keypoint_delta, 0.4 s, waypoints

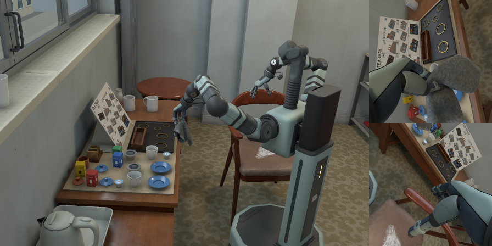R 475 755 2035, 18 98 1, -98 18 -5, 81, tips 13 -10 103, 18 89 104, 3 90 105, -11 90 102. L 15 811 1730, 0 96 -29, 63 -22 -74, 0, tips 14 -31 105, 18 -43 106, 3 -42 106, -10 -38 102. Base. Camera 1678, 2 42 91, 100 -4 0

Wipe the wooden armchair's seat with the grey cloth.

R503500501500500499500499499 L504498501498499499498499499t505458472i496525485m502514492r500499500 B505482415
